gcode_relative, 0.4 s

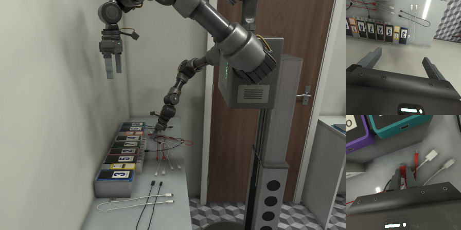R 515 -378 815, 50 -2 -86, -4 -100 0, 15. L 571 183 1339, 0 0 -100, 0 100 0, 110. Base. Camera 299 1087 1502, 5 -94 -34, -100 -6 0

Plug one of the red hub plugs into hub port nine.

T1 G91 G1 X-1.2 Y3.1 Z67.9 A0.0 B0.4 C1.0 S7.6
